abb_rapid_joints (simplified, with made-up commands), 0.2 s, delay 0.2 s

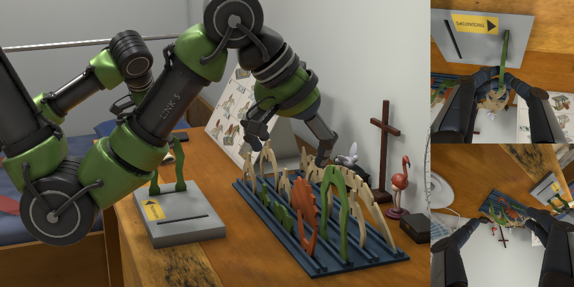R joints 20 16 126 7 -105 -137, 537 -297 292, 22 46 -86, -68 70 20, 80, tips 0 -49 145, 12 48 147, -12 48 147. L joints -10 -7 128 -40 -106 -93, 449 225 149, 28 -7 -96, 4 100 -6, 1, tips 0 9 145, 12 -9 147, -12 -9 147. Torso joints 789. Base. Camera 206 -1095 593, 25 91 -32, 96 -28 -4
T_ROB_R: MoveAbsJ [19.9,16.0,126.3,6.8,-104.5,-136.8], v10, fine, tool0;
T_ROB_R: g_MoveTo 79.9;
T_ROB_R: Set_thumb [0.0,-49.0,145.5];
T_ROB_R: Set_index [11.5,48.1,147.0];
T_ROB_R: Set_middle [-11.5,48.1,147.0];
T_ROB_L: MoveAbsJ [-9.6,-7.0,127.8,-40.3,-105.8,-92.7], v10, fine, tool0;
T_ROB_L: g_MoveTo 0.8;
T_ROB_L: Set_thumb [0.0,8.8,145.2];
T_ROB_L: Set_index [11.5,-9.3,146.5];
T_ROB_L: Set_middle [-11.5,-8.8,146.7];
Set_torso [789.2];
Set_base [0.0,0.0,0.0];

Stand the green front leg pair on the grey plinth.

T_ROB_R: MoveAbsJ [19.9,16.1,126.2,6.8,-104.5,-136.8], v10, fine, tool0;
T_ROB_R: g_MoveTo 80.3;
T_ROB_R: Set_thumb [0.0,-49.2,145.8];
T_ROB_R: Set_index [11.5,48.4,147.0];
T_ROB_R: Set_middle [-11.5,48.4,147.0];
T_ROB_L: MoveAbsJ [-9.5,-7.9,126.3,-39.9,-104.0,-91.1], v30, fine, tool0;
T_ROB_L: g_MoveTo 0.4;
T_ROB_L: Set_thumb [0.0,-2.4,140.5];
T_ROB_L: Set_index [11.5,1.6,141.7];
T_ROB_L: Set_middle [-11.5,2.3,142.1];
Set_base [0.0,-0.1,0.0];
